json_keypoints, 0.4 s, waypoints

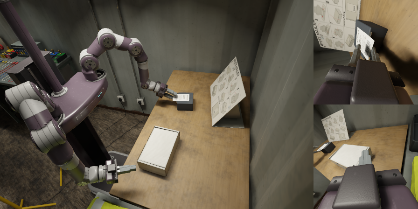R 462 -208 161, 82 53 -20, 51 -85 -14, 0. L 476 407 91, 85 17 -51, -50 -10 -86, 30. Base. Camera 802 -521 928, -34 66 -67, 93 35 -13
{"right": {"points": [363.1, -272.0, 185.1, 456.5, -199.6, 162.1, 466.8, -216.5, 159.2]}, "left": {"points": [374.1, 386.8, 151.7, 463.2, 404.3, 69.4, 488.1, 409.5, 112.7]}, "base": [0.0, 0.0, 0.000]}

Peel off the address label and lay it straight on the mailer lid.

{"right": {"points": [362.8, -272.0, 185.0, 456.1, -199.5, 162.2, 466.5, -216.6, 159.3]}, "left": {"points": [373.6, 386.9, 161.5, 464.2, 404.8, 81.8, 485.8, 409.3, 119.3]}}
